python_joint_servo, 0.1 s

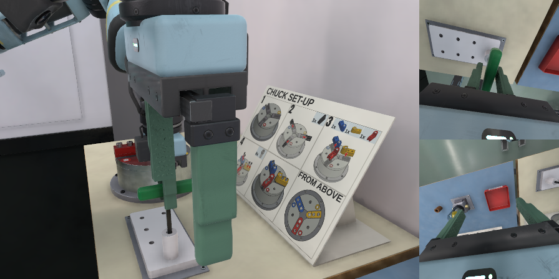R joints 4 113 16 125 -66 85 -142, 312 -388 300, 0 0 -100, 0 100 0, 110. L joints 123 -9 -122 91 -63 56 85, 367 -86 140, 1 -1 -100, -1 -100 1, 28. Torso joints 509. Base. Camera 255 -598 413, 34 89 -31, 93 -36 -2
right.servo_j([0.075, 1.969, 0.273, 2.182, -1.151, 1.478, -2.477])
right.gripper.move(0.110)
left.servo_j([2.152, -0.154, -2.136, 1.596, -1.100, 0.978, 1.475])
left.gripper.move(0.028)
torso.move(0.509)
base.move(0.000, 0.000, 0.000)

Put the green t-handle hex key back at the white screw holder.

left.servo_j([2.153, -0.154, -2.134, 1.594, -1.099, 0.981, 1.473])
left.gripper.move(0.030)
